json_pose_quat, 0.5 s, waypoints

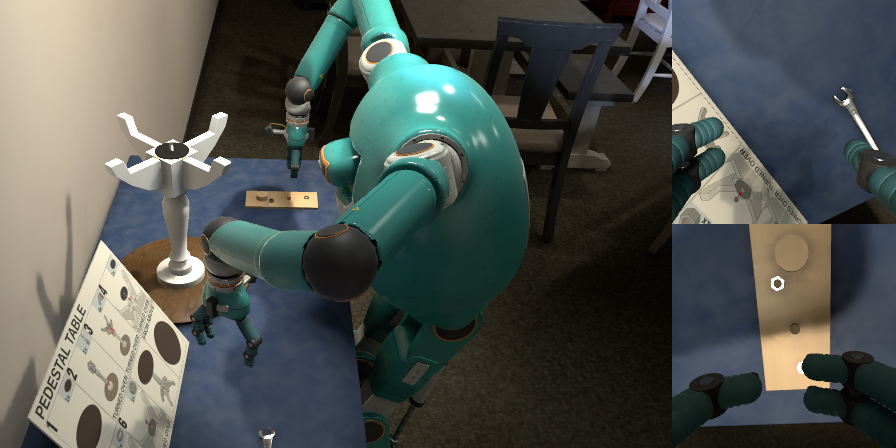R 239 -436 102, 3 2 -100, 0 -100 -2, 24, tips 0 -22 129, 12 19 130, -12 19 131. L 362 302 173, 1 0 -100, -80 60 0, 82, tips 0 50 145, 12 -49 147, -12 -49 147. Base. Camera 278 1201 1059, -8 -82 -56, -100 5 7
{"right": {"position": [0.239, -0.436, 0.102], "rotation": [0.012, -1.000, 0.002, -0.016], "gripper": 0.024, "thumb": [0.000, -0.022, 0.129], "index": [0.012, 0.019, 0.130], "middle": [-0.012, 0.019, 0.131]}, "left": {"position": [0.362, 0.302, 0.173], "rotation": [0.003, -0.449, 0.893, -0.001], "gripper": 0.082, "thumb": [0.000, 0.050, 0.145], "index": [0.012, -0.049, 0.147], "middle": [-0.012, -0.049, 0.147]}, "base": [0.000, 0.000, 0.000]}

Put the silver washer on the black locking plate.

{"right": {"position": [0.199, -0.458, 0.033], "rotation": [-0.002, -1.000, -0.004, -0.001], "thumb": [0.000, -0.021, 0.129], "index": [0.012, 0.020, 0.130], "middle": [-0.012, 0.020, 0.131]}}
